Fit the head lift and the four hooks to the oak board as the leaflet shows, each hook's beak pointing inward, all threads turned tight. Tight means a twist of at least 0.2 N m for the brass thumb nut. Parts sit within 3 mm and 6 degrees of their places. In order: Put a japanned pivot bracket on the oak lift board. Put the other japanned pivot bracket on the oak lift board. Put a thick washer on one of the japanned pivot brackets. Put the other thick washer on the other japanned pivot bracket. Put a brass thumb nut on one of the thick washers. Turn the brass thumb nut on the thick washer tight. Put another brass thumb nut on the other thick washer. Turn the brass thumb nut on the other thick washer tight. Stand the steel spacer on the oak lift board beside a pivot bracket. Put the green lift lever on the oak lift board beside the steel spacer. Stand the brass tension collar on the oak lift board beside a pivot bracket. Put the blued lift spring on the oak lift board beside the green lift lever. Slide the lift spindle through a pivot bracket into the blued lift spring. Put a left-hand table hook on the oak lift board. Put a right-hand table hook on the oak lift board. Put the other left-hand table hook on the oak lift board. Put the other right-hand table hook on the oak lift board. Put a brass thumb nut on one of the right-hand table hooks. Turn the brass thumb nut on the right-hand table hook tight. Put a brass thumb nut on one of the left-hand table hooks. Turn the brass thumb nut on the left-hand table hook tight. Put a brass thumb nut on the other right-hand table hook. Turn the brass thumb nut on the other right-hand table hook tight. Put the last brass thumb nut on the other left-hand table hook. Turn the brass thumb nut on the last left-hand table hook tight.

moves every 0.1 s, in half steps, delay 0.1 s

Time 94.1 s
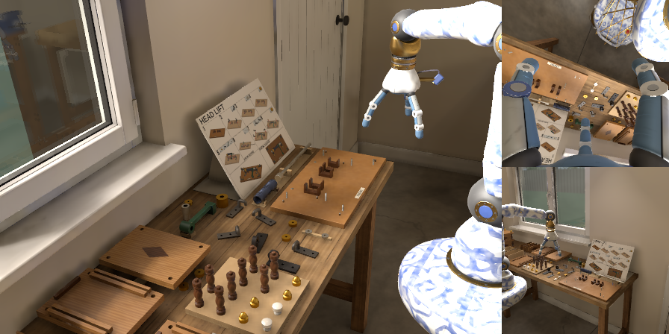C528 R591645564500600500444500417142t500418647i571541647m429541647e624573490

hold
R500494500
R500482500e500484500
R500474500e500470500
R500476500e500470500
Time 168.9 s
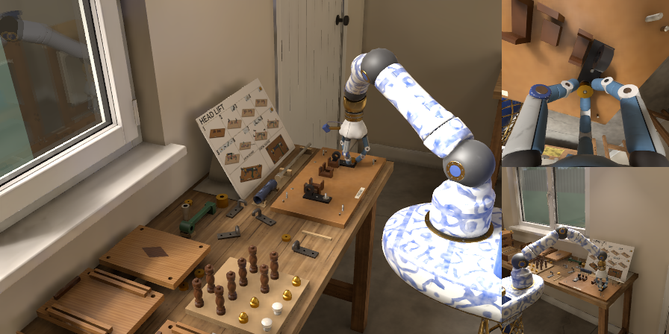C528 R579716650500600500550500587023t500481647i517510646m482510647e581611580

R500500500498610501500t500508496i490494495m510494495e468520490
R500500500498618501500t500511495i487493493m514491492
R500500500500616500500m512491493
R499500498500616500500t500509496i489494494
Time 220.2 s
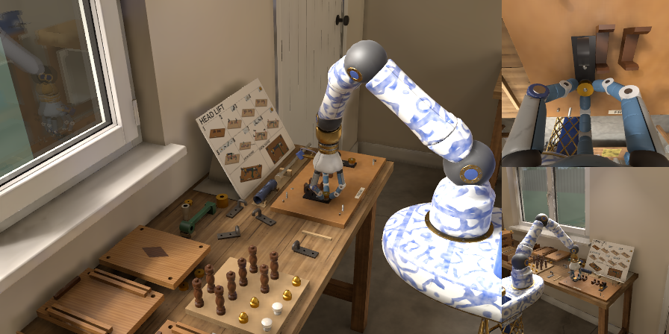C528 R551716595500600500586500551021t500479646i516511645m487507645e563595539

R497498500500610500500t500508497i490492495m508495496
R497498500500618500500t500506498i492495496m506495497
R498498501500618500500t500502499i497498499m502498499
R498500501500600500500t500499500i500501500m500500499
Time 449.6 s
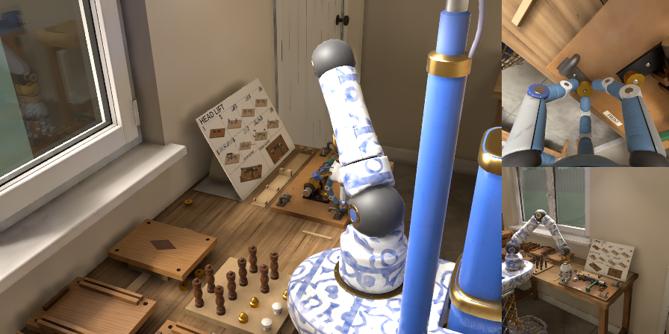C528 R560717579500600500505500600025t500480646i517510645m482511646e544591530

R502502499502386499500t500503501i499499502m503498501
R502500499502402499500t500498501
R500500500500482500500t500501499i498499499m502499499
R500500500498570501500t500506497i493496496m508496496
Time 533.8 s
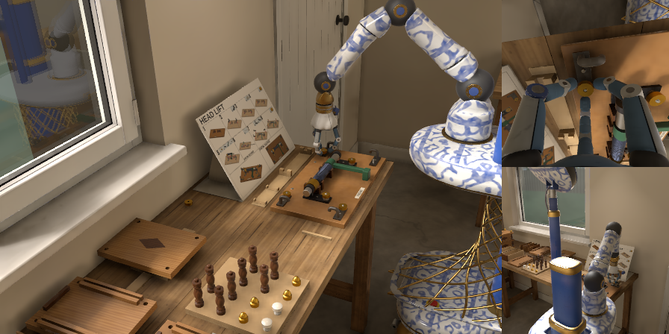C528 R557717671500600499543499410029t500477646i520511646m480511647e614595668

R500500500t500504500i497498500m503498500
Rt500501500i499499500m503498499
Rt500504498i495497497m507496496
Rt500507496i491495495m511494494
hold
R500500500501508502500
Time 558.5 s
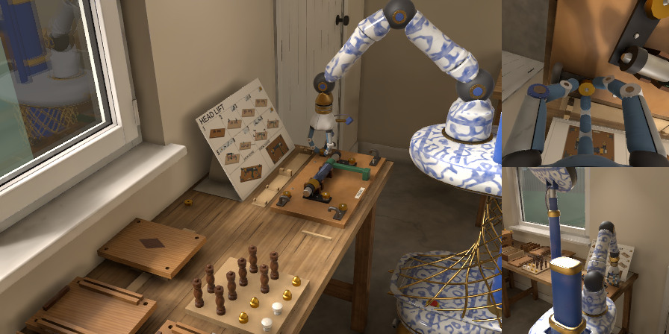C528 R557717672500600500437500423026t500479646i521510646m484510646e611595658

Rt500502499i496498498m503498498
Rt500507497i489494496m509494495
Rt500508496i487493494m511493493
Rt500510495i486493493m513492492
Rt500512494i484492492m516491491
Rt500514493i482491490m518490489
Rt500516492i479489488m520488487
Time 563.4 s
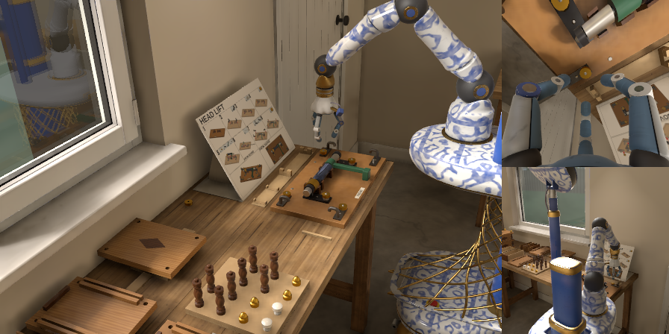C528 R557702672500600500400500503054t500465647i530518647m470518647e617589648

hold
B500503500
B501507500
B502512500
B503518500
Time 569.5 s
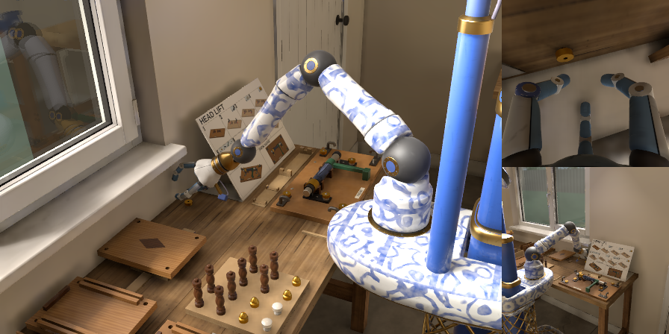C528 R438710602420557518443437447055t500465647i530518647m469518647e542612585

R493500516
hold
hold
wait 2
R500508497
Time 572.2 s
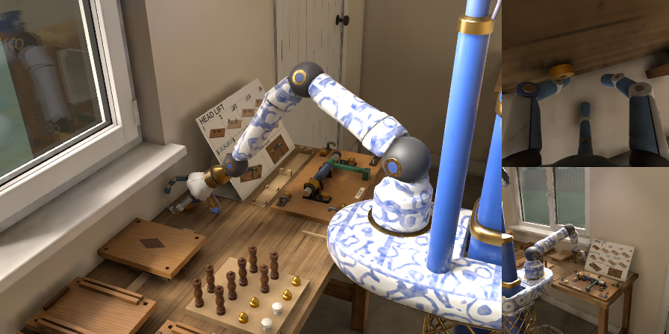C528 R432718595420557518443437447055t500465647i530518647m469518647e534619582

R506500482
R515500480e506492501
R516500482e506492501
R514500483
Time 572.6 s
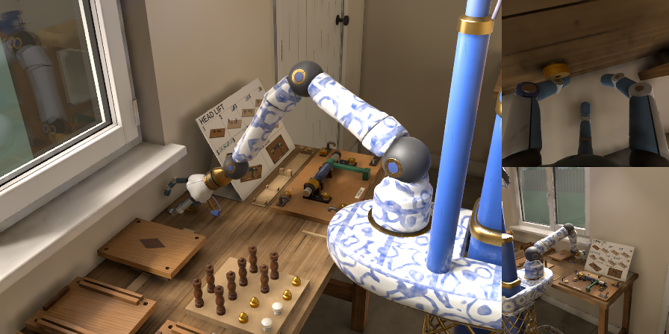C528 R433718591420557518443437447055t500465647i530518647m469518647e533618581

R510500484
hold
hold
hold
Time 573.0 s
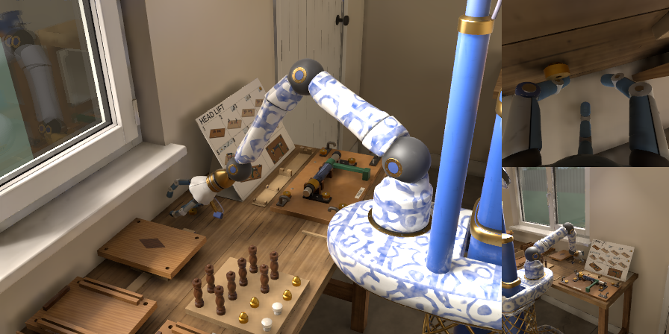C528 R435718589420557518443437447055t500465647i530518647m469518647e533616580

R497500500
R496498498
R502498490
R512500483
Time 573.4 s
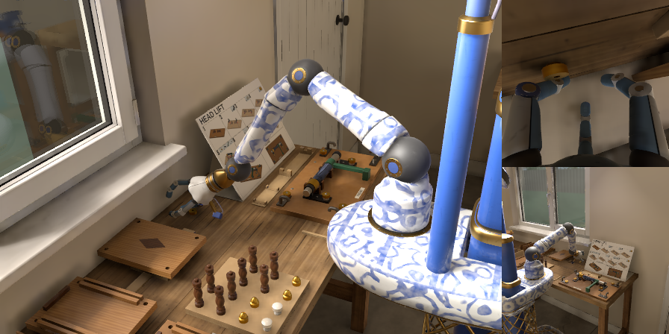C528 R434718589420557518443437447055t500465647i530518647m469518647e533616580

R516500479
R516500479
R513500481
R510500487
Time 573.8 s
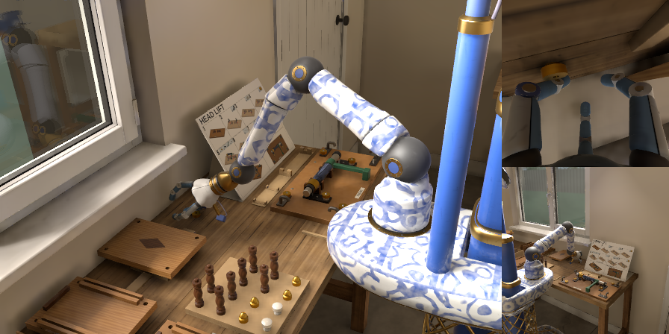C528 R438718584420557518443437447055t500465647i530518647m469518647e533614578

R505500493
hold
hold
R497494505
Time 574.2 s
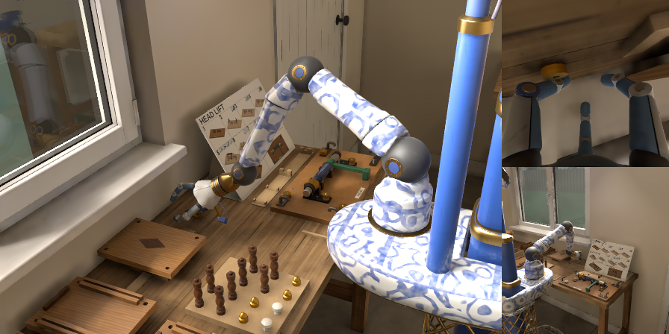C528 R439718583420557518443437447055t500465647i530518647m469518647e533614578

R495486509499500498500
R493476514495502497500
R494472515488506492500t500504500i497498500m503498500
R500476513477514482500t500506500i493496500m508495500
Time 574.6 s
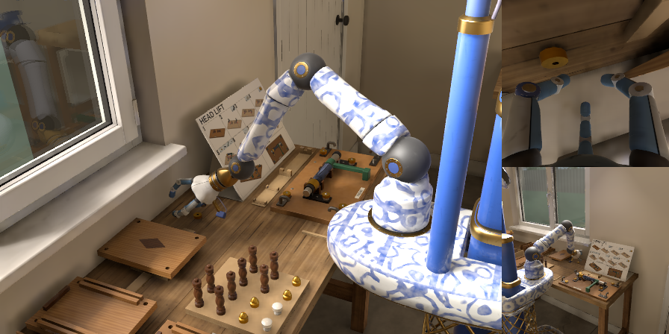C528 R437715585422560517441437449055t500465647i530518647m469518647e534612577

R508482506470522473500t500506500i495497500m509495500
R516486500465528467500t500506500i495497500m505497500
R520490496464534463500t500502499i499499499
R520492493465538461500t500507498i491495497m508495497
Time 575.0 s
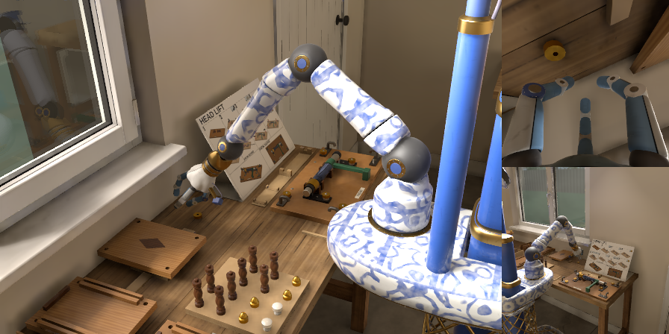C528 R441712586439578514421443476038t500473647i524514647m477513647e533603568

R518490493467540460500t500502500i498499500m502499500
R520492496471542459500t500504499i495497499m506497498
R520494496475542458500t500511496i487493495m513492494
R520496496480542457500t500499501i501501501m498501501
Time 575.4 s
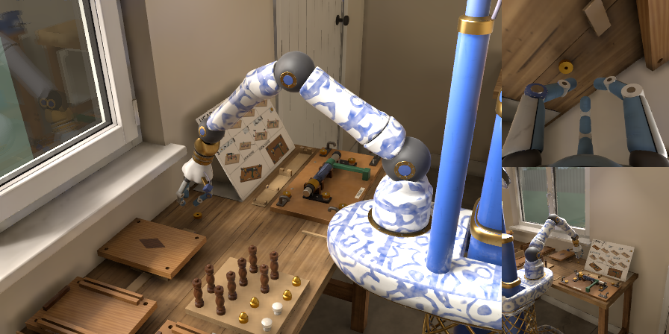C528 R446711585468594507407467514027t500477645i519511645m482510645e523602548

R522502498484542459500
R517512499490534466500
R513520500494524477500
R507520499497514487500
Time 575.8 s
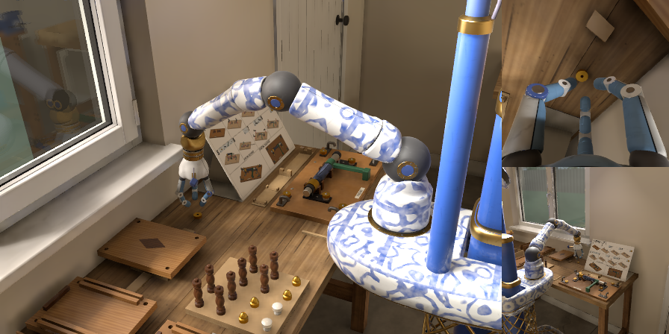C528 R450712584496600501410496542031t500476647i520512646m480511647e515612543

R503518500498504494500
hold
R498504501500500500500
R500500500
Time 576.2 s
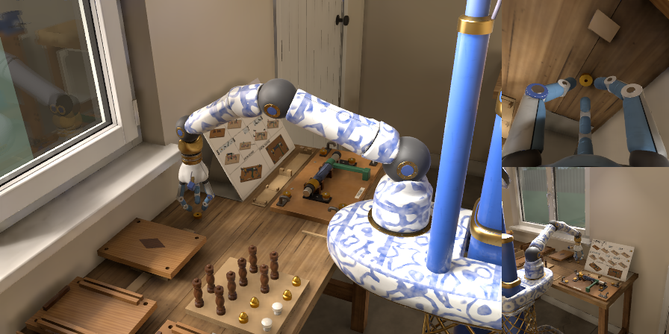C528 R451715584500600500411500546032t500476647i521512647m479512647e513617544

hold
hold
R500506500
R498514501
R498526501
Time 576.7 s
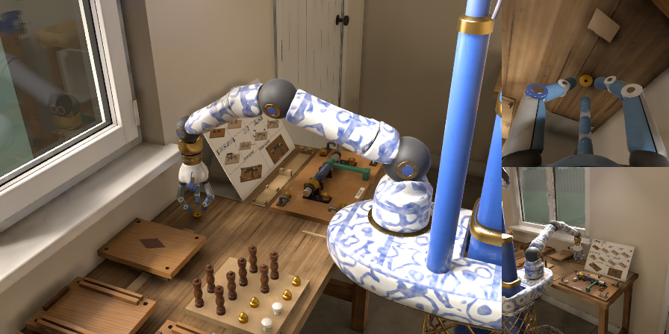C528 R451715584500600500411500546032t500476647i521512647m479512647e513617544

R498534501
R500530500
R500520500
R500510500
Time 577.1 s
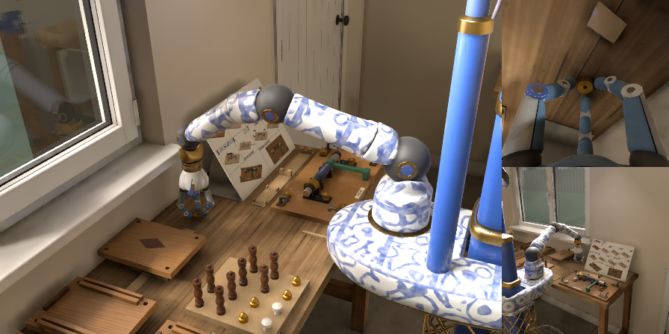C528 R451722584500600500411500546032t500476647i521512647m479512647e511621545

hold
hold
Rt500506500i495497500m505498500
Ri491495500
Rt500506500i496497500m505497500
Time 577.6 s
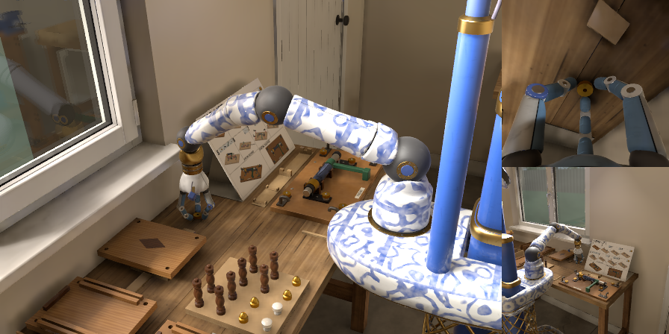C528 R451723584500600500411500546032t500476647i521512647m479512647e511621545

Rt500506500i495497500m505497500
Rt500504498i496497498m504498498
Rt500508495i489493494m510494494
Rt500510495i487492493m512492493
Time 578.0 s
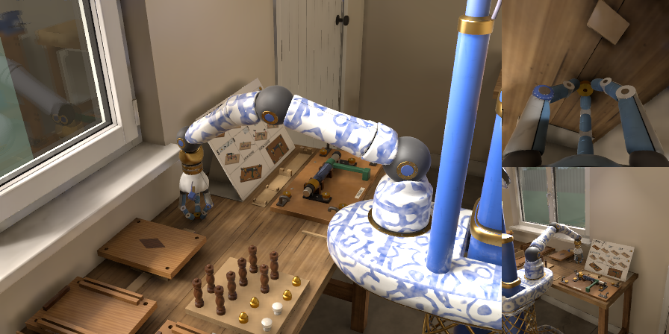C528 R451723584500600500411500546021t500482648i516510648m484510648e511621545

Rm511493494
Rt500509496
hold
Ri489493494
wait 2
R502492499
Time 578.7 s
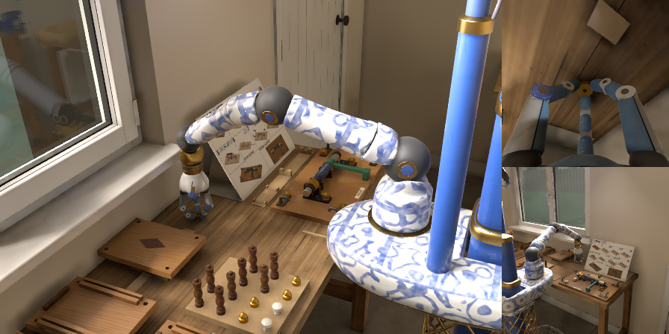C528 R451723584500600500411500546019t500482647i515509647m485509646e511621545

R505482496500494500500
R513470484500478500500
R521462469500462500500
R533462452500440500500t500510495i488492493m511493494
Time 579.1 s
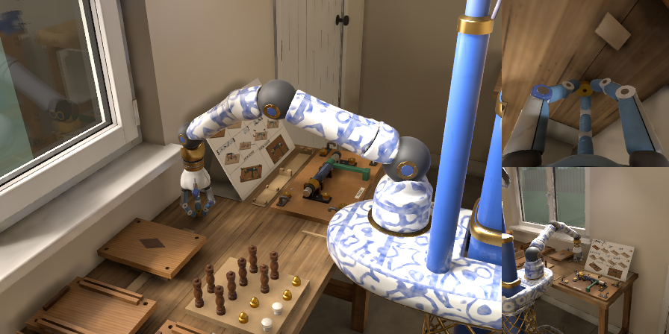C528 R452720583500600500408500539019t500482647i515509647m485509646e513617544

R543466439502420499500t500511495i486491492m513492493
R550468432502410499500t500513494i485490491m514491492
R552468428499406498500m515491492
R552468428499406498500i485490491
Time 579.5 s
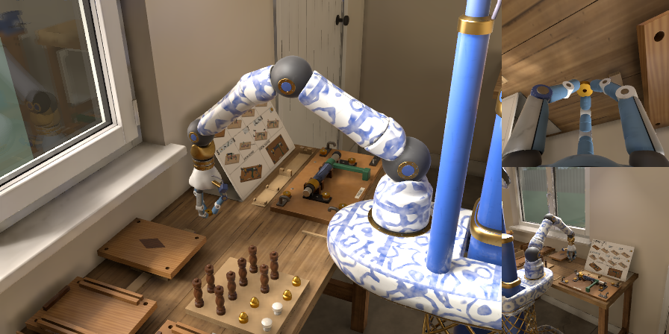C528 R462711568499600500403499475019t500482646i514509646m485509646e521602540

R551468429500408497500
R547470432500412497500e544454481
R541476440499422498500
R531482456499444498500
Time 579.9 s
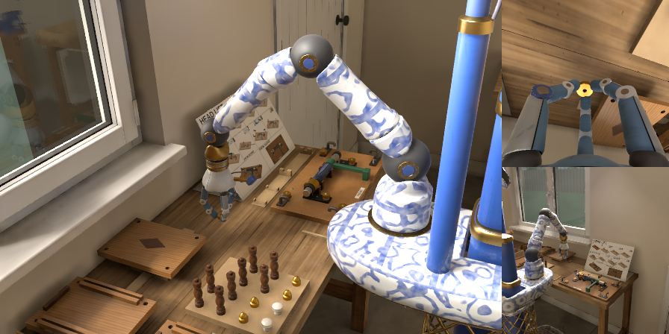C528 R472705555500600500435500424019t500482646i514509646m485509646e532589536

R521488475502466499500
R508494488500484500500t500511495i487491492m512492493
R502498496499496498500t500509496i490492494m510493495
hold
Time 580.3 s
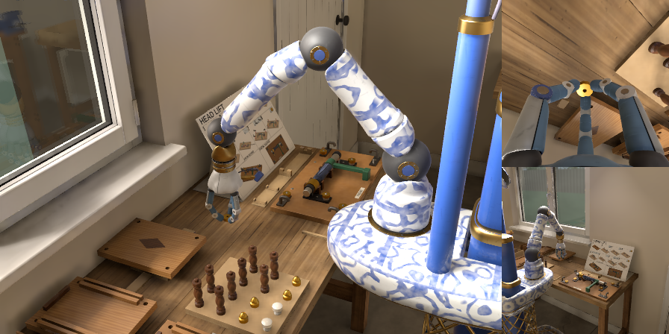C528 R477702548499600500461500408019t500482646i514509646m485509646e537585535

hold
hold
B500498500
B499493500
B498488500
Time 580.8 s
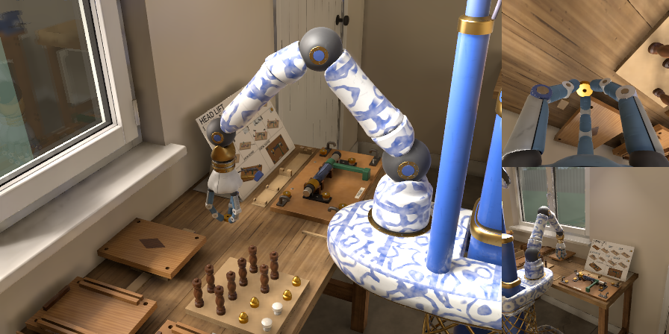C528 R477702548500600500460500408019t500482646i515508646m485509646e537585535

B498483500
B497479500
B497475500
B496471500
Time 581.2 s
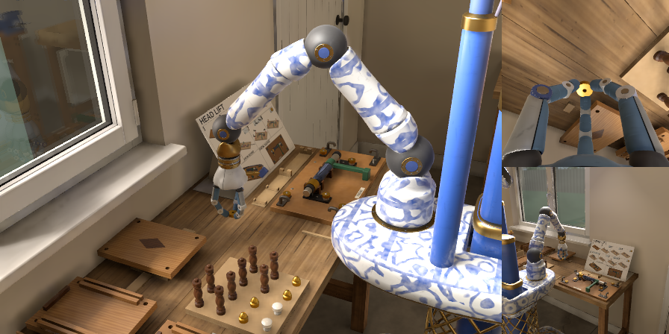C528 R481703554500600500460500408019t500482646i515508646m485509646e541585541

B496466500
B495462500
B495459500
R500500500 B494455499
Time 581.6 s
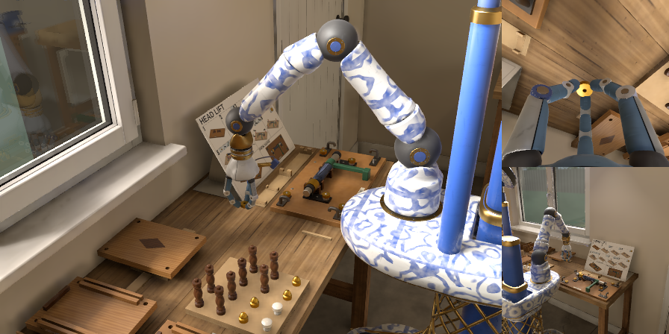C528 R489702566500600500460500408019t500482646i515508646m485509646e549585553

B494452499
B493450500
B493447500
B493445500
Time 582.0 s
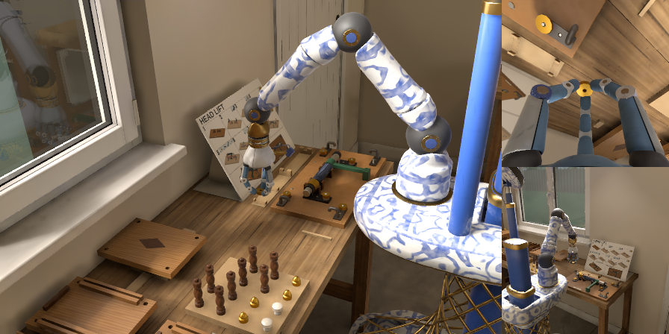C528 R502703584500600500460500408019t500482646i515508646m485509646e561585571

B493443500
B492442500
B492441500
B492440500
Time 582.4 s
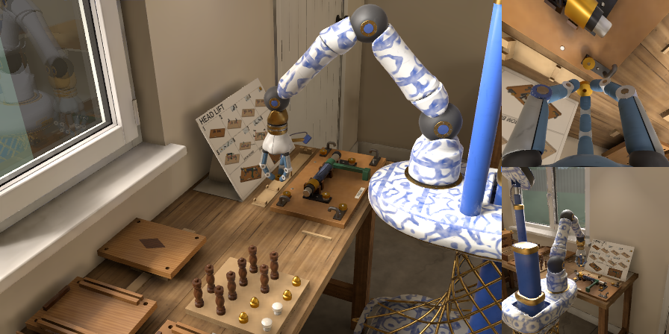C528 R514703602500600500460500408019t500482646i515508646m485509646e576585591

B492440499
B492440499
B493441500
B493442500
